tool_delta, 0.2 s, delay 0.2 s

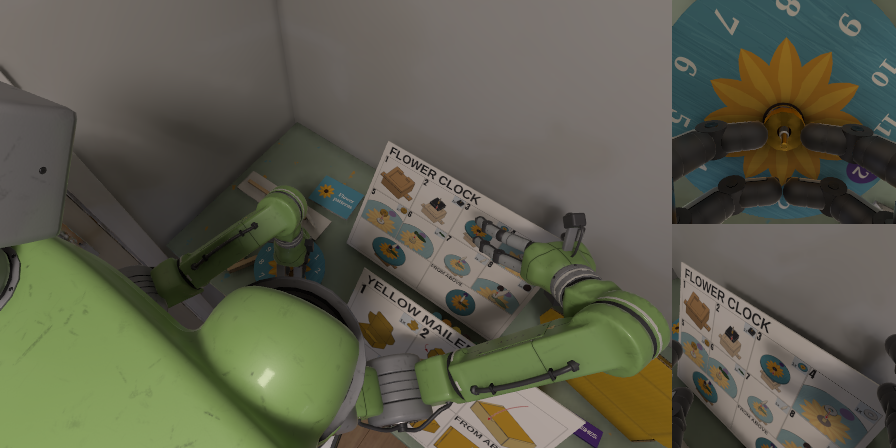R 299 631 329, -3 57 82, 100 0 4, 126, tips 18 -74 147, 18 74 147, -18 74 147, -18 -74 147. L -113 924 395, 0 100 -1, 17 1 99, 18, tips 18 17 130, 18 -17 131, -18 -9 128, -18 8 128. Base. Camera 991, -2 88 48, 100 2 0

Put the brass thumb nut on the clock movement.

R500500500i500500500m500500500 L508485501501501610485t500495498i500508497m500499500r500500500 B500500500
